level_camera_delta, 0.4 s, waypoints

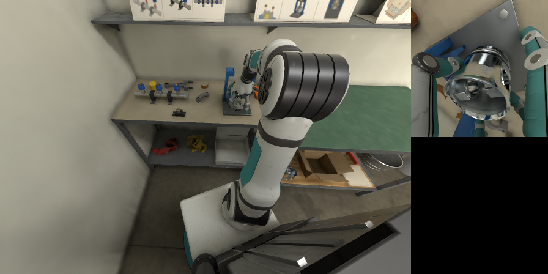R 190 493 665, -4 94 33, -99 0 -11, 84, tips 0 -49 146, 89 -29 145, 30 40 146, -29 41 146, -100 -32 140. Base. Camera 571, 0 80 61, 100 0 0

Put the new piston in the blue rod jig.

R500501500500500500510t500493500i502500499m504505500r496506500l499500499
